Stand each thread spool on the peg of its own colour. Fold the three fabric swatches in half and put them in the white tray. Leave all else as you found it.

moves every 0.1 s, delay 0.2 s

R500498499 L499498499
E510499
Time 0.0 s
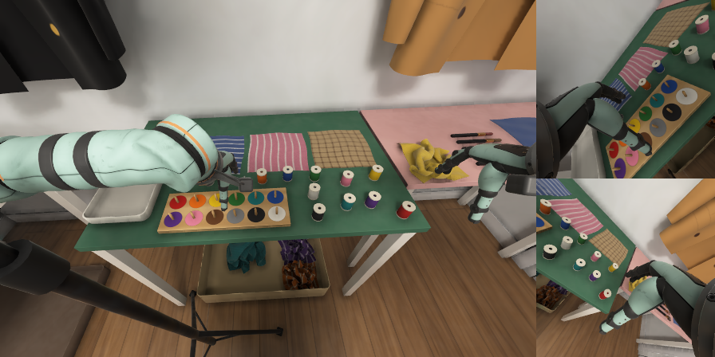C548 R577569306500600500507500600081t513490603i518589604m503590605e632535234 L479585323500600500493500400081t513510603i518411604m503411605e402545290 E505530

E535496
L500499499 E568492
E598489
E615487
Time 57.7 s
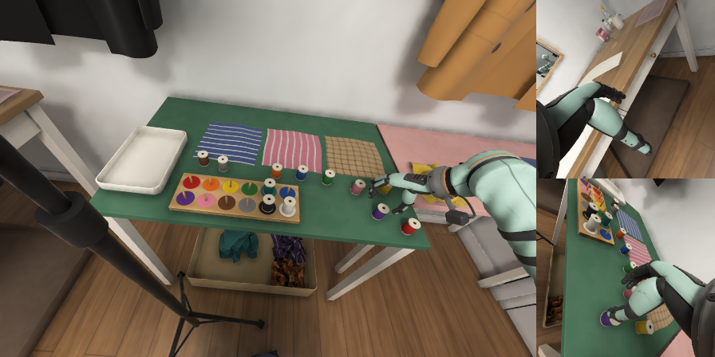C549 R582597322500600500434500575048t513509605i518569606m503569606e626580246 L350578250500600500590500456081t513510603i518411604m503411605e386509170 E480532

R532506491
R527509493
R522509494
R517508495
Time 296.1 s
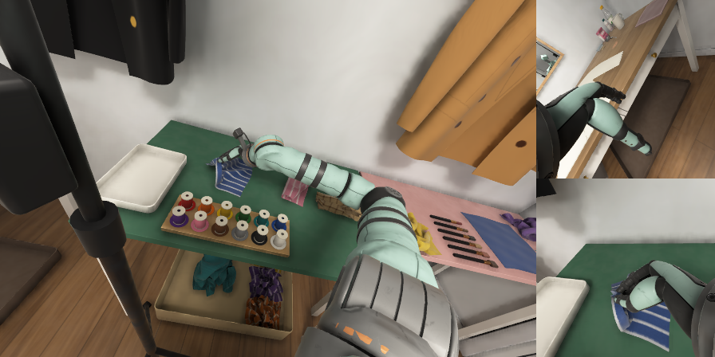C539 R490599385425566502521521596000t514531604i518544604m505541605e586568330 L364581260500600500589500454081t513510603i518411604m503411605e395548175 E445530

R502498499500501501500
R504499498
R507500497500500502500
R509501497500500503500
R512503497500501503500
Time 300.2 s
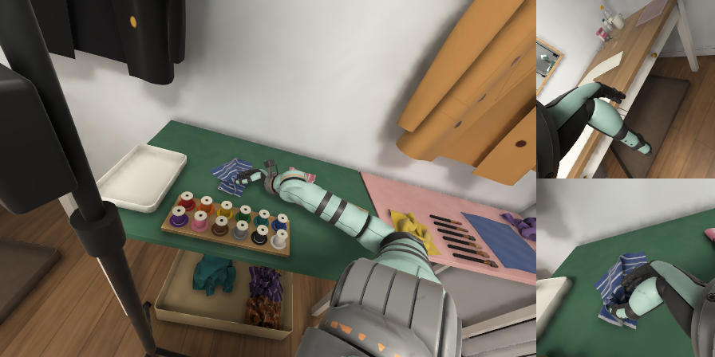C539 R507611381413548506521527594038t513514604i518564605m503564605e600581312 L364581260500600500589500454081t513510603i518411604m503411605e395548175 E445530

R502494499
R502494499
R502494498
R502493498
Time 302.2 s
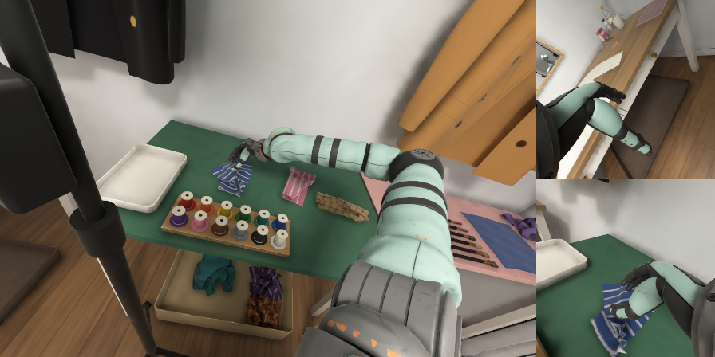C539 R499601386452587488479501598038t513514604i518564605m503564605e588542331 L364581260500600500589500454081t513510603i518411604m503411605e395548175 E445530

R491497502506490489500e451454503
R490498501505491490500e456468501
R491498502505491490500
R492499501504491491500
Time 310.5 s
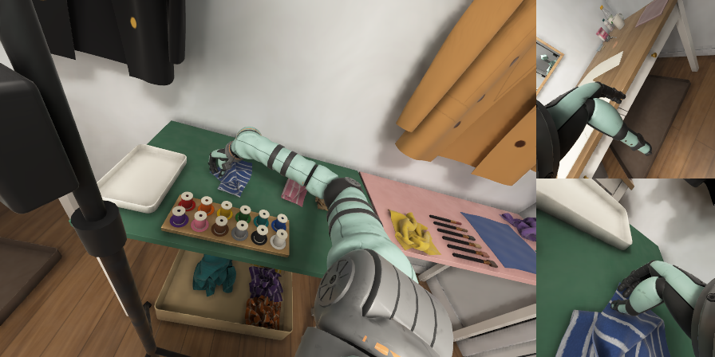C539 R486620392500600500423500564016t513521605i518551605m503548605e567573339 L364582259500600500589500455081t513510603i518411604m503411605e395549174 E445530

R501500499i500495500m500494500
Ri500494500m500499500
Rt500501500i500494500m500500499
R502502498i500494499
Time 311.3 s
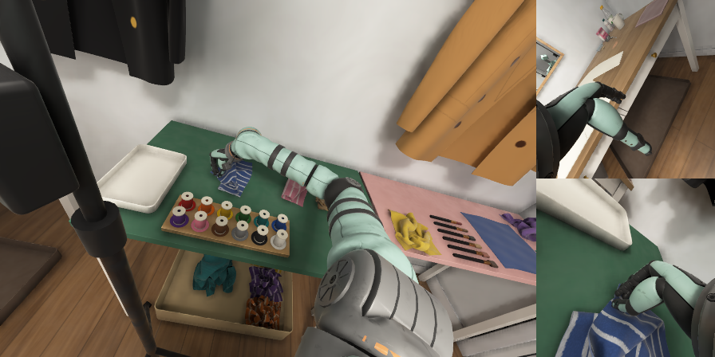C539 R487620393500600500423500564005t513524605i518540604m503544605e568573338 L364581260500600500589500454081t513510603i518411604m503411605e395548175 E445530

hold
R500501500m500497499
Rt501510497i499494497m500496499
Rt501511497
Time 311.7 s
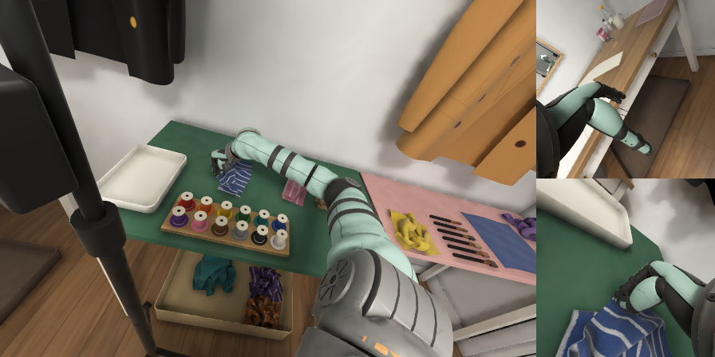C539 R487620393500600500423500564000t513531603i517537604m504539603e567573338 L364581260500600500589500454081t513510603i518411604m503411605e395548175 E445530

R501501499i499493496m500496499
Rt502512496
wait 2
Rt502512496
hold
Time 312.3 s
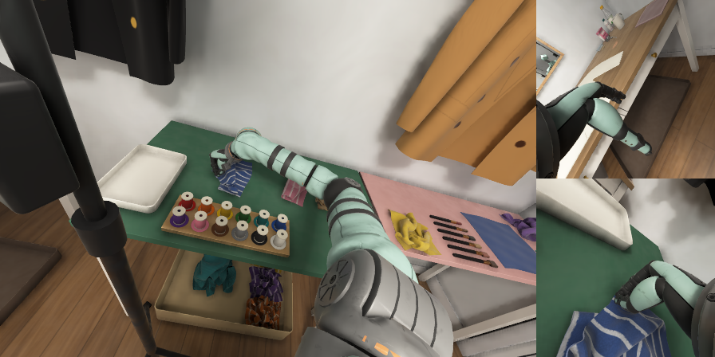C539 R487620393500600500423500564000t512531603i516537603m504538604e567573339 L364581260500600500589500454081t513510603i518411604m503411605e395548175 E445530

Ri501492497
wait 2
R501499500
R501499501500501500500
R501498502499502501500
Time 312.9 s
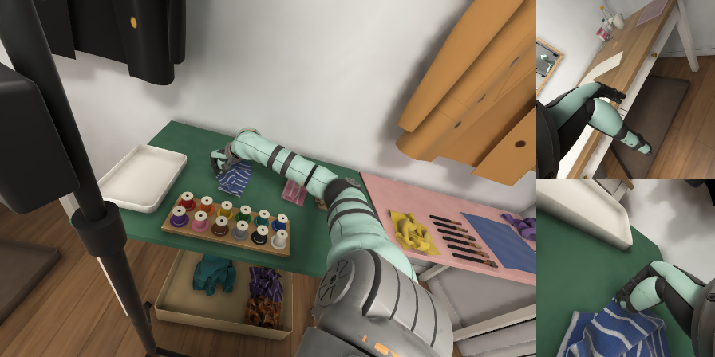C539 R487620393500600500423500564000t512531603i515537604m504537604e567573339 L364581260500600500589500454081t513510603i518411604m503411605e395548175 E445530

R500497502499503501500m500497499
R499495502500504501500
R498494502500505501500i501492496
R498493503499506502500m501497499
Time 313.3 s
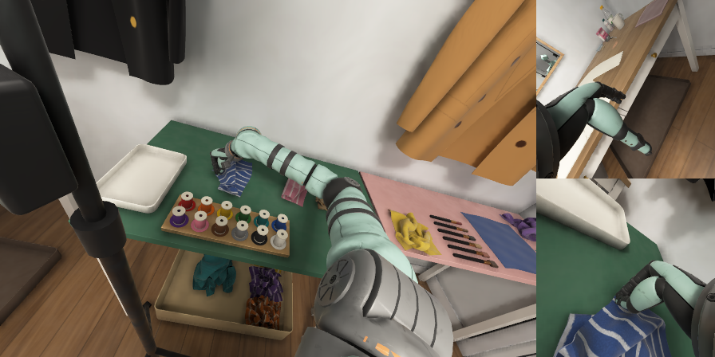C539 R487619394499600499426500567000t511531603i515537604m503536604e567573338 L364581260500600500589500454081t513510603i518411604m503411605e395548175 E445530

R497492504499507502500t503512496
R497491505499508502500t503512496
R498492504499507502500t502512496
R499495502500504501500i498494497m499498498
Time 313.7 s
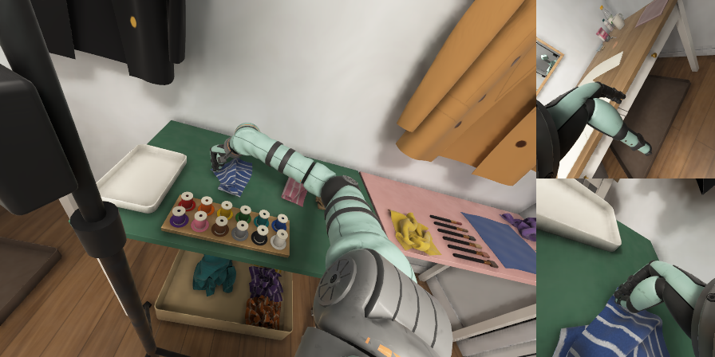C539 R485617396496600498434499575000t512532603i519537603m504536605e565572339 L364581260500600500589500454081t513510603i518411604m503411605e395548175 E445530

Ri498495498m499500498
hold
Ri498495498m500501499
R501498498t501500499i499504500m499508501
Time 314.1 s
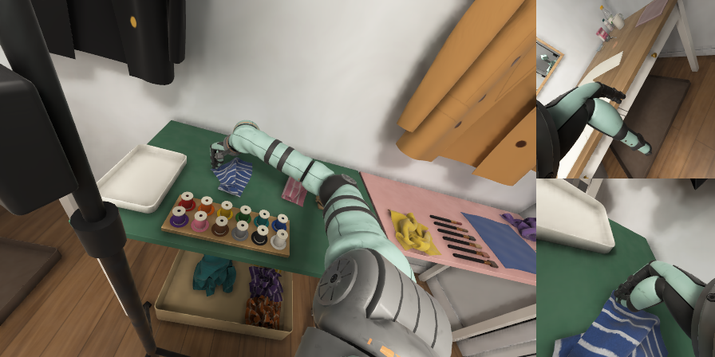C539 R485616397495600498436499577000t512534603i519538604m503537604e565572339 L364581260500600500589500454081t513510603i518411604m503411605e395548175 E445530

R502498497500501499500t501485501i501518502m499520502
R503498496t500477501i500526501m499527502
R503498495501501499500i500523501m501520501
R503498495501502499500t500488501i499516499m501512500
R503498496501502499500
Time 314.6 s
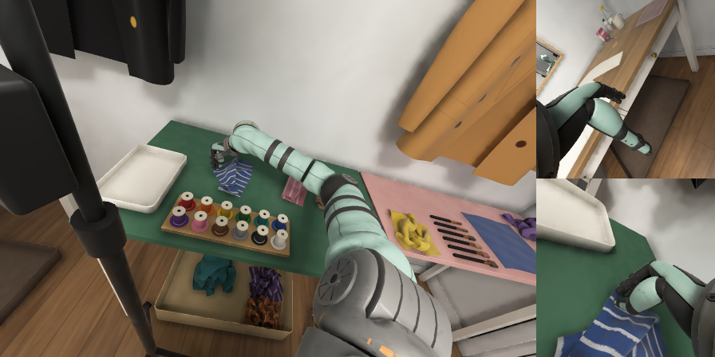C539 R485616396496600498437499578016t512524604i519551606m502554606e565571339 L364581260500600500589500454081t513510603i518411604m503411605e395548175 E445530

R503499496501501499500
R504500495500501499500
R504500495500502499500
R503499496501501499500
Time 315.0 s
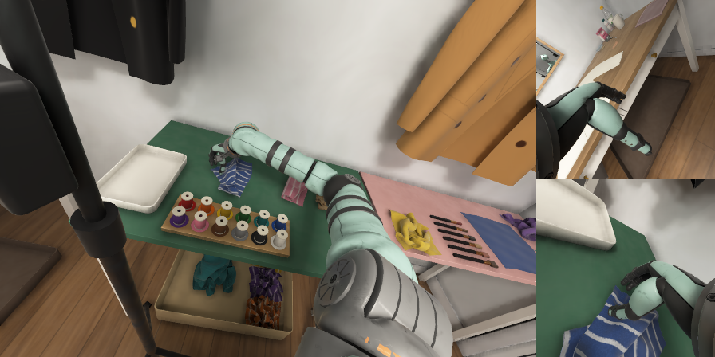C539 R487616394498600499439499579042t512512605i518567605m503566606e567571339 L364581260500600500589500454081t513510603i518411604m503411605e395548175 E445530

R502500497501501499500
R502501498500501499500
R501502498
R501501498
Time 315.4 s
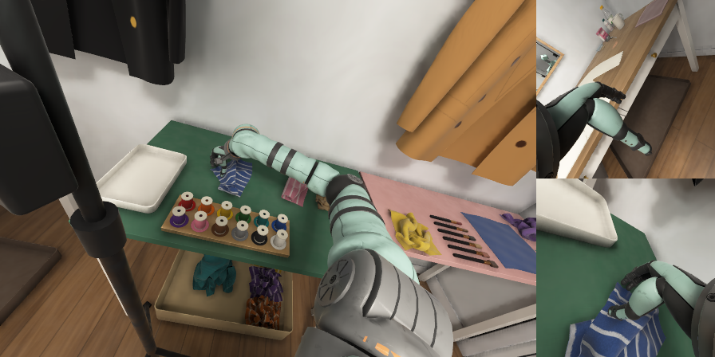C539 R488617393499600500440499580042t512512605i518567605m503566606e568570339 L364581260500600500589500454081t513510603i518411604m503411605e395548175 E445530

R501500498
hold
hold
hold
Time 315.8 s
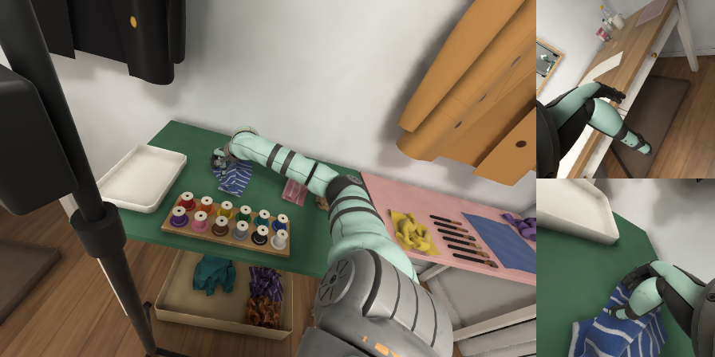C539 R488618393500600500441500581042t512512605i518567605m503566606e568571339 L364581260500600500589500454081t513510603i518411604m503411605e395548175 E445530

R501499499
R501500499
R500501499
R500501499
R501501499
R501501499
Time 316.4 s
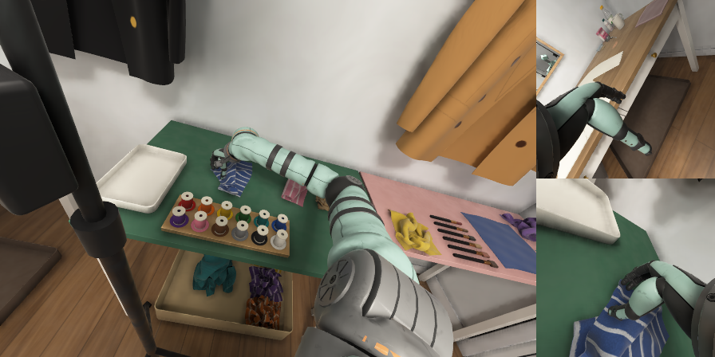C539 R488619393500600500441500581042t512512605i518567605m503566606e568572338 L364581260500600500589500454081t513510603i518411604m503411605e395548175 E445530

hold
hold
hold
Rt501503500i500499500m500499500
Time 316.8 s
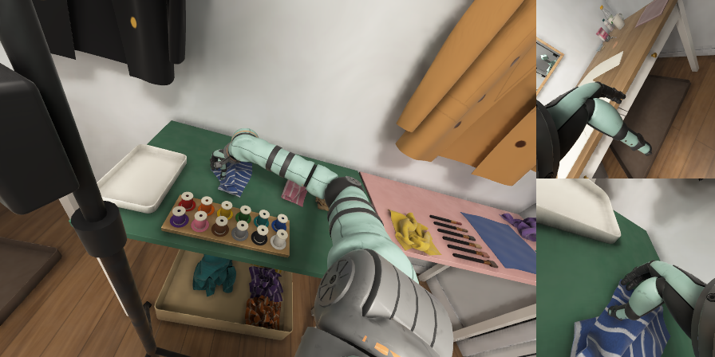C539 R488619393500600500441500581042t512512605i518567605m503566605e568572339 L364581260500600500589500454081t513510603i518411604m503411605e395548175 E445530

Rt501507500i500495500m500495500
R501501499
Rt500506500i500495500m500495500
Rt500505500i500494500m500499500
Rt500505500i500494500
Rt500505500i500494500
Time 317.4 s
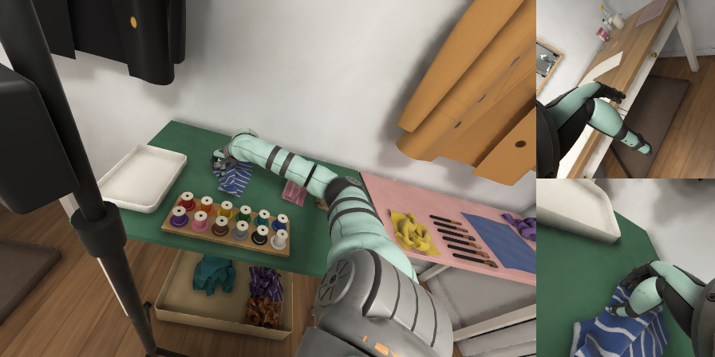C539 R488619393500600500441500580035t513517605i518562605m503565606e568572339 L364581260500600500589500454081t513510603i518411604m503411605e395548175 E445530

Rt500506500i500494500
Rt500507500i500494500
Rt500507499i500494499
Rt500503499i500493500
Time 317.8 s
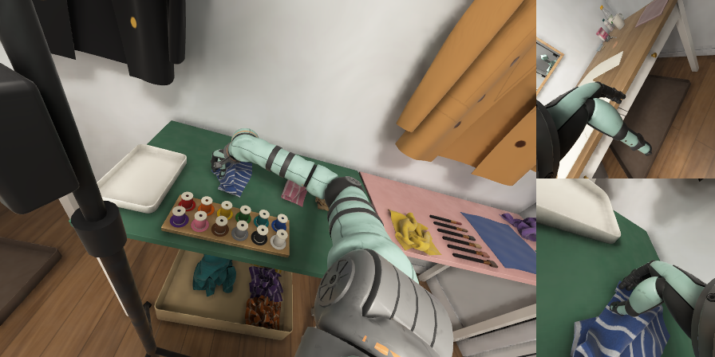C539 R488619393500600500441500580029t513519605i518555606m503566606e568572339 L364581260500600500589500454081t513510603i518411604m503411605e395548175 E445530

R500502500t500502499i500494500
Ri500495500
Ri500493500
R501501498i500493500
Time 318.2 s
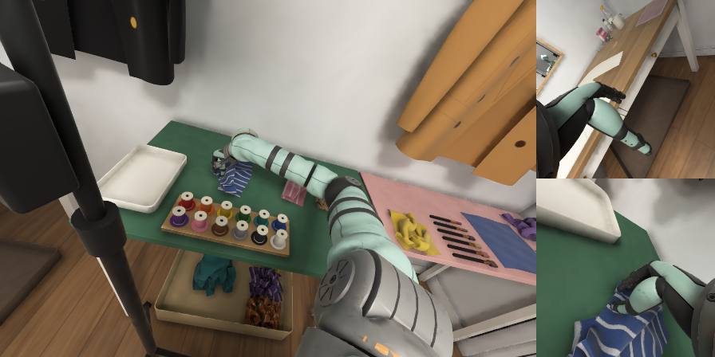C539 R488619394500600500441500581024t513520605i518549606m503565605e567572339 L364581260500600500589500454081t513510603i518411604m503411605e395548175 E445530

Ri500492499
Rt500503499i499495498m500499499
Rt501510498i499491497m500496499
R501501499t501518495i499490495m500493498
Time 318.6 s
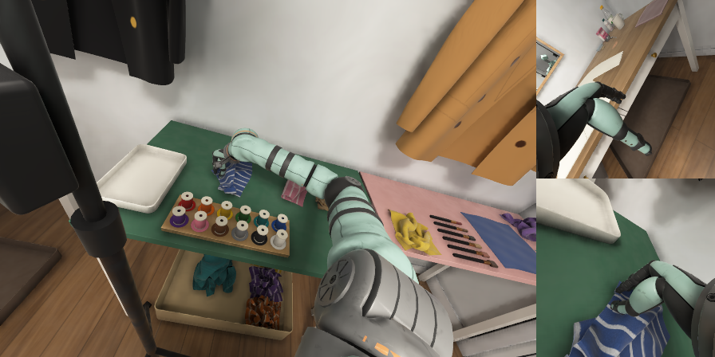C539 R488619393500600500441500581022t513521605i518545606m503564605e568572339 L364581260500600500589500454081t513510603i518411604m503411605e395548175 E445530

Rt502520494i499490495m500492499
R500501499t502517495m500493499
hold
R501501498t503511496i499492496
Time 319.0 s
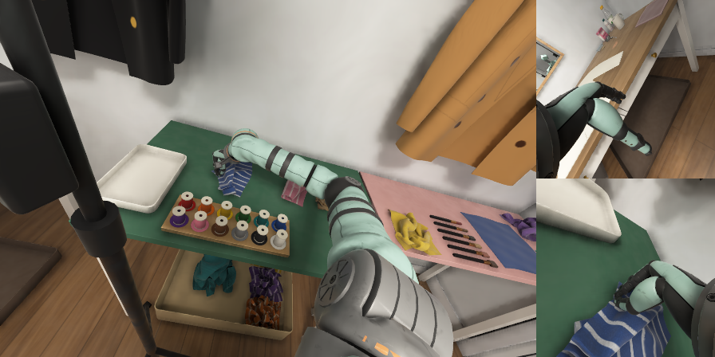C539 R488620393500600500441500581005t512530603i518536603m503560604e568572339 L364581260500600500589500454081t513510603i518411604m503411605e395548175 E445530

Rt504511496i499491496m500497500
R501502499t504511496m500497500
Rt505511496i499490495
Rt505512496m500496499
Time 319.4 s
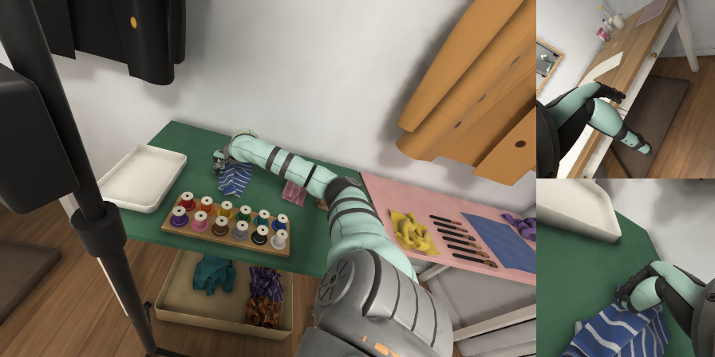C539 R488620393500600500441500581000t510534602i517536603m503556604e568572339 L364581260500600500589500454081t513510603i518411604m503411605e395548175 E445530

hold
hold
R501502499t505510496
hold
